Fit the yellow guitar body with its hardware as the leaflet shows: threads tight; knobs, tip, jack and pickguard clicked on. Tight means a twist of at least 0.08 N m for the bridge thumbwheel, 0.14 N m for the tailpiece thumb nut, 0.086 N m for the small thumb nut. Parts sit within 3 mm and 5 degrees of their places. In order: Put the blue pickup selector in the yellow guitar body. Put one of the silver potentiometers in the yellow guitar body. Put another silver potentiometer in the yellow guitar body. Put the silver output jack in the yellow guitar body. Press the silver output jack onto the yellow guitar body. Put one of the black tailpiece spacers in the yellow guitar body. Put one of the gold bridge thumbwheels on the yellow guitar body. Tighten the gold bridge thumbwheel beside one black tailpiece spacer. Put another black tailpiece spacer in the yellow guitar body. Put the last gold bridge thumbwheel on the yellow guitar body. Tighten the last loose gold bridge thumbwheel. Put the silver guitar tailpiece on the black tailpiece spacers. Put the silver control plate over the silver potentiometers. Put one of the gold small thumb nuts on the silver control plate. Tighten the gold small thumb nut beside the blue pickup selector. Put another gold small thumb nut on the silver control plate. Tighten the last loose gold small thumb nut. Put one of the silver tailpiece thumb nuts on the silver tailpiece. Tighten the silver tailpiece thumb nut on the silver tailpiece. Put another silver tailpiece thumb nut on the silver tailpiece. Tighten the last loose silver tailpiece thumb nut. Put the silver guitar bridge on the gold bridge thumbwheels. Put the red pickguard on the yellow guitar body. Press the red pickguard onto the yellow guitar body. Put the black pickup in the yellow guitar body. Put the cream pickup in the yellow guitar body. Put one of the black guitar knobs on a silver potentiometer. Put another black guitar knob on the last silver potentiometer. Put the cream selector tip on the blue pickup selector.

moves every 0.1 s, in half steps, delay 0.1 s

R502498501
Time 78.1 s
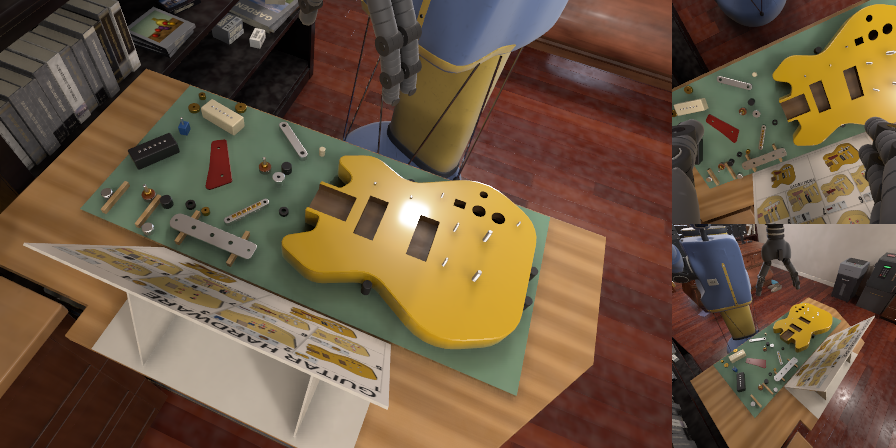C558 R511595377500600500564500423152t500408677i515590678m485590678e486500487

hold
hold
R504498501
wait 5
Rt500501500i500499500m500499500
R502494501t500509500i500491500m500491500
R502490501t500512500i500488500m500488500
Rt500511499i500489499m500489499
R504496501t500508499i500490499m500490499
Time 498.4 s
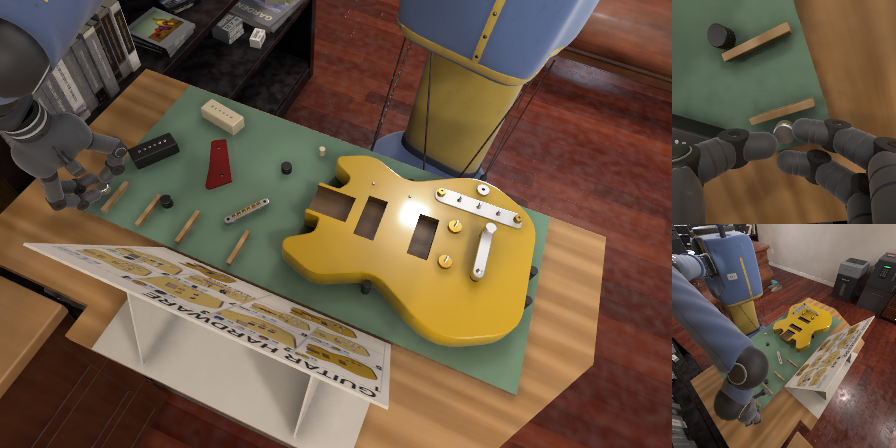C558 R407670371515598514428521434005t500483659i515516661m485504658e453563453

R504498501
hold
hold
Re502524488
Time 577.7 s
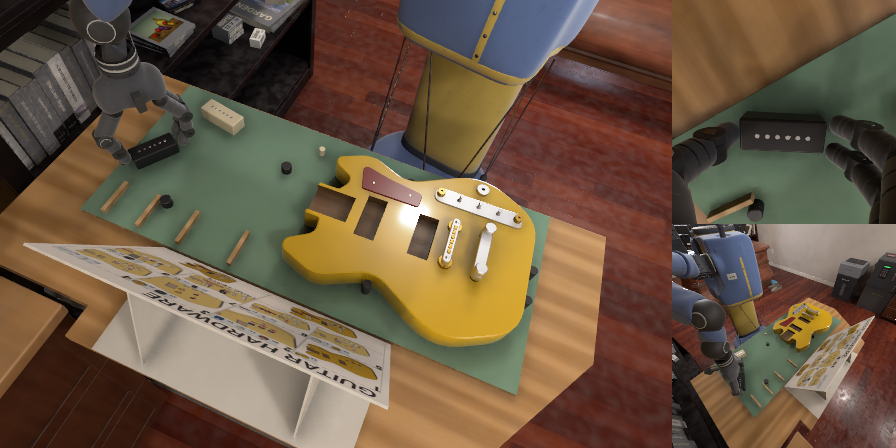C558 R424668395500600500583500556086t500445676i515553678m485554678e433548500

Rt500497500i500499500m500495500
Rm500495499
Rt500502500i500499500m500499500
Rt500508500i500495500m500496500
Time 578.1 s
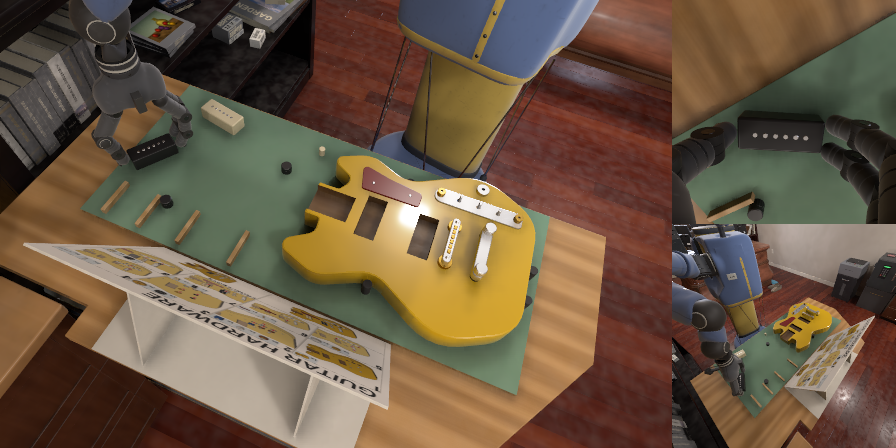C558 R424668395500600500583500556086t500441676i515550678m485549678e433548500

R502494501t500514500i500490500m500492500
R504490501t500516499i500488499m500488499
R504484501
R504478501t500516499i500487499m500486499
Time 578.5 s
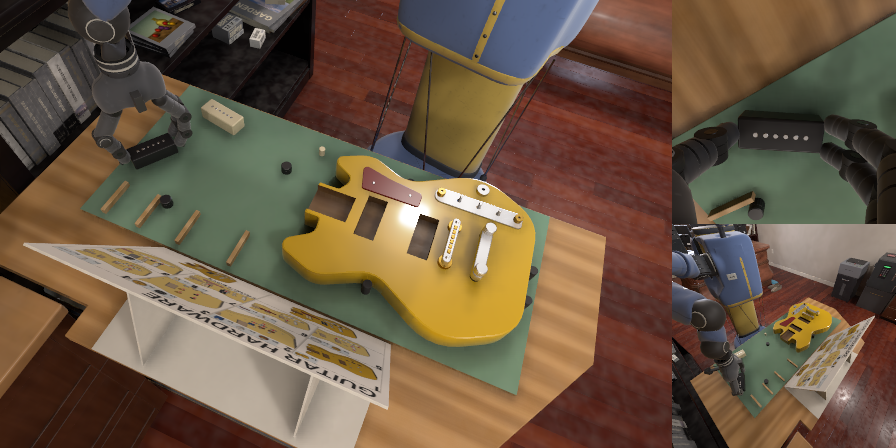C558 R424667395500600500583500556081t500445677i515548678m485548678e433548500

R502474501
R502472501
R503480499
hold
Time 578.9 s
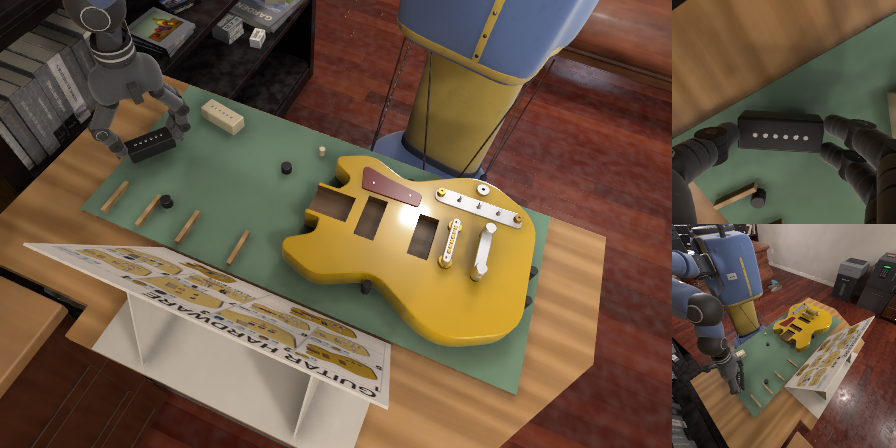C558 R424663395500600500583500556081t500445677i515548678m485548678e433546501

hold
hold
R509468499499498502500
R520444497499496502500e516472497
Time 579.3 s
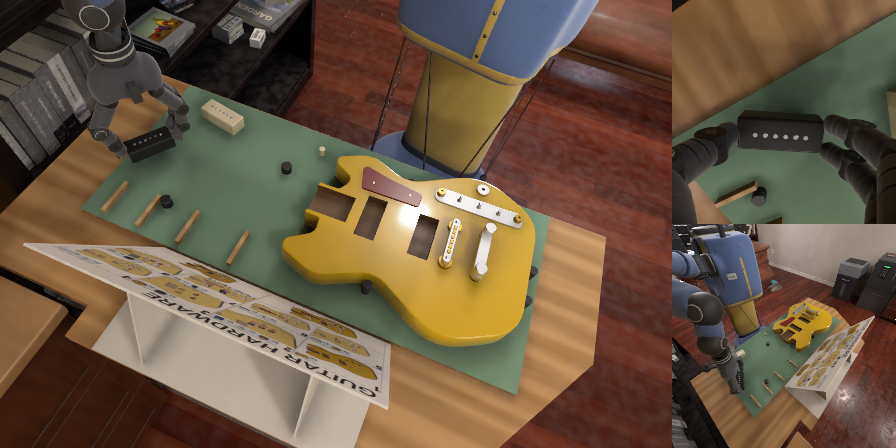C558 R424662395500600500583500556081t500445677i515548678m485548678e434546500

R553438483500492500500e523466483
R587452469502488501500e526474467
R610470458502484501500e529482453
R617490456501484498500e527490448
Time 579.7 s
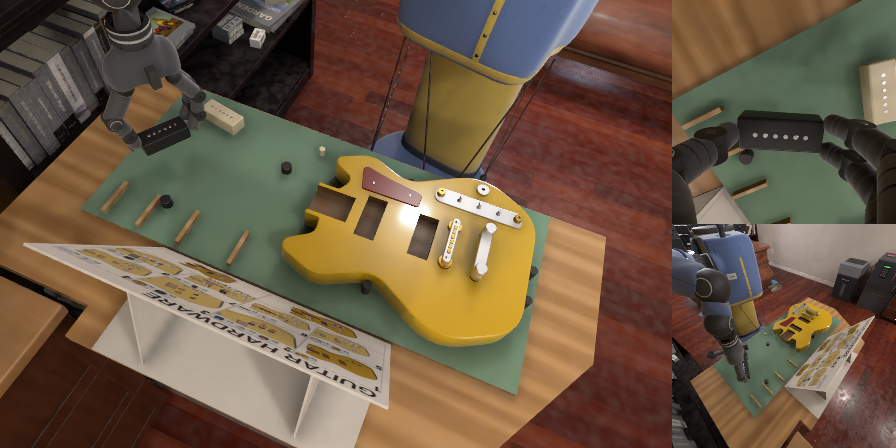C558 R437651390499600500579500562081t500445677i515548678m485548678e438539498

R619496457501484498500e527492446
R619498457501484498500e529494442
R623498457501484498500e532498439
R622496456500484500500e535498438
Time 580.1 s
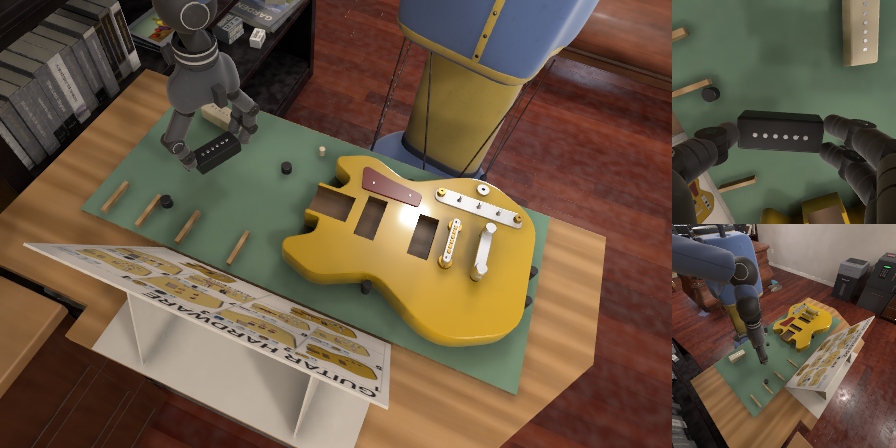C558 R461651381500600501571500571081t500445677i515548678m485548678e445536487

R621496458500484500500e539498437
R619496457499484497500e542498436
R617498456499486497500e544500435
R619498457499486497500e547500432
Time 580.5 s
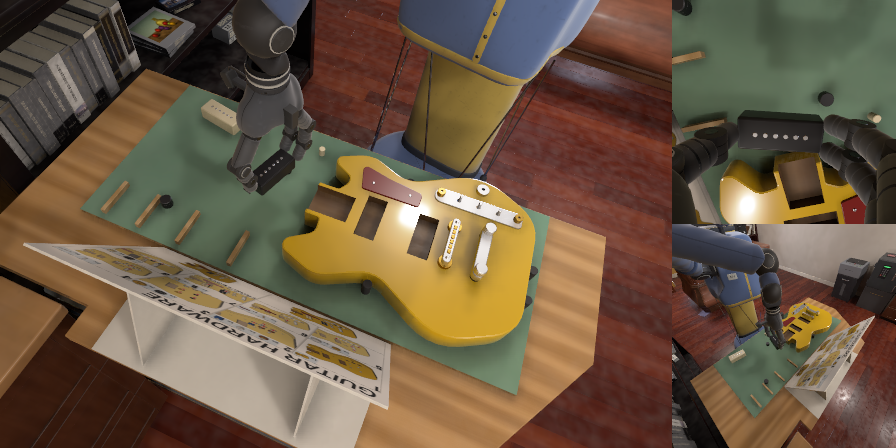C558 R486651372500600501562499578081t500445677i515548678m485548678e454534474

R621498458501484498500
R619496457500484500500
R619498457498484499500
R617498456499484497500e563504435
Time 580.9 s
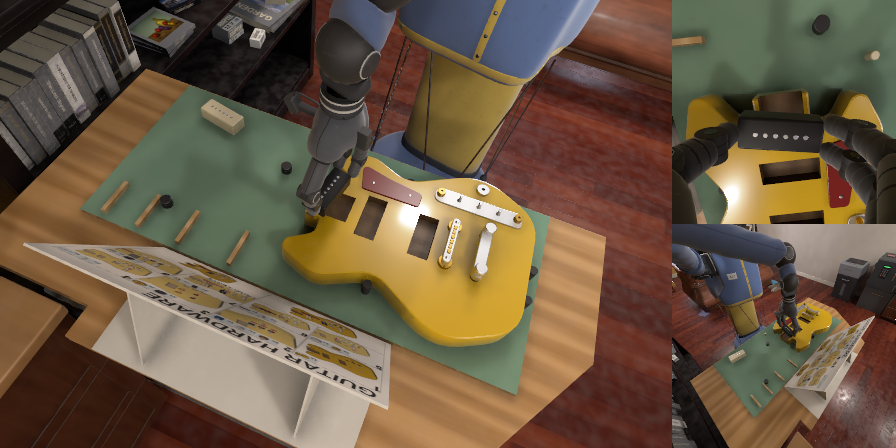C558 R511652363500600501553499585081t500445677i515548678m485548678e465533459

R619498457501484498500e572502434
R619498457500484500500e574504435
R614500460498486499500e570508440
R602504464498486499500
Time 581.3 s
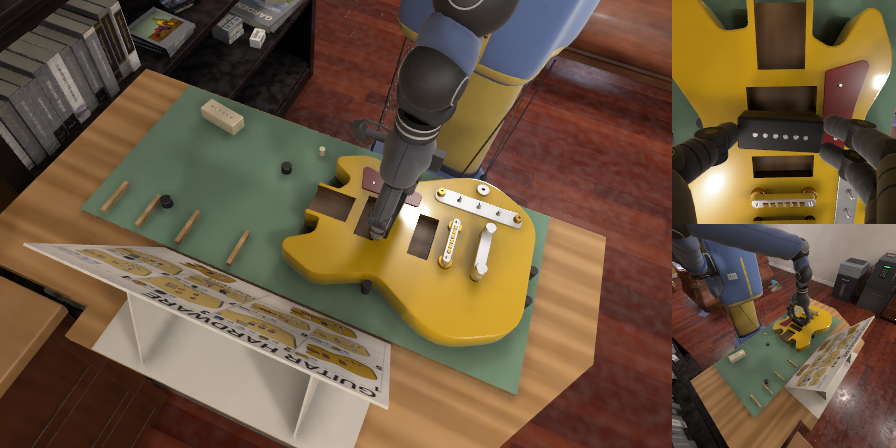C558 R536652353500600502543499590081t500445677i515548678m485548678e481533445

R573510475498490499500
R546514484498494499500
R519510494
hold
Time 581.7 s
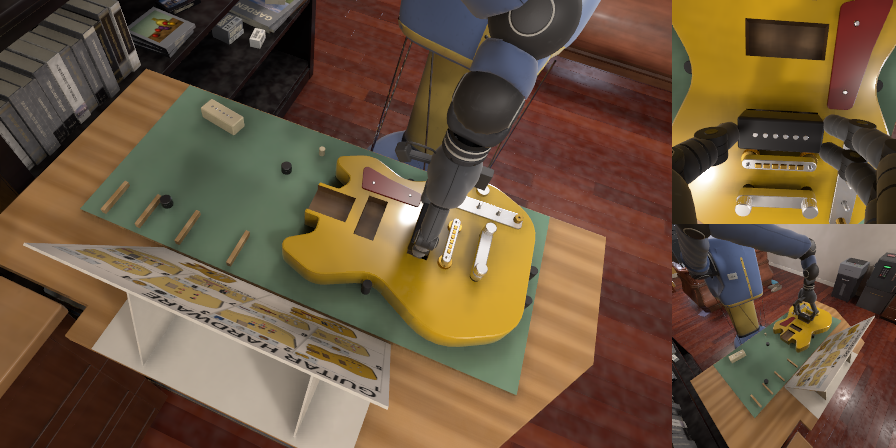C558 R549655348500600501537499593081t500445677i515548678m485548678e491535437

hold
hold
hold
R502502501
R502506501
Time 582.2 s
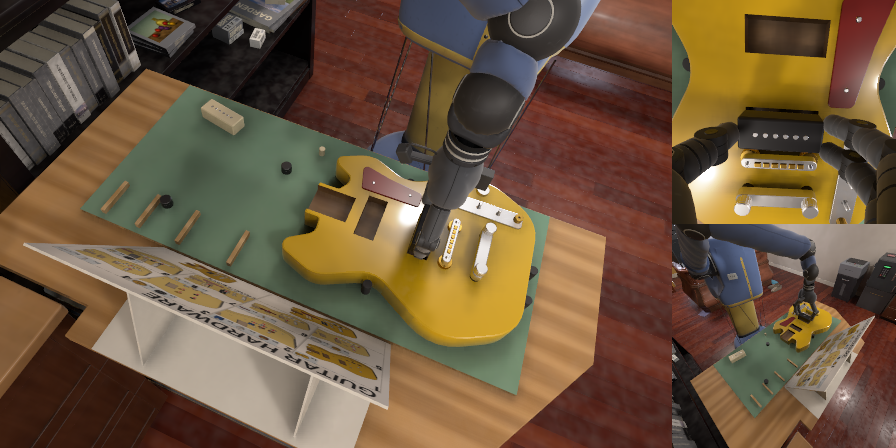C558 R549655348500600501537499593081t500445677i515548678m485548678e491535437

R502508501
R504506501
R504506501
R502506501
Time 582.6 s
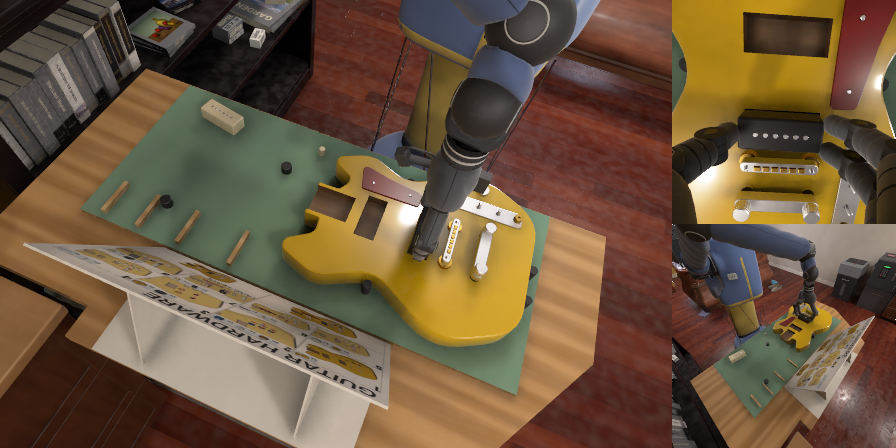C558 R549657348501600501537499593081t500445677i515548678m485548678e491536436

R502508501
R502508501
R502508501
R502508501
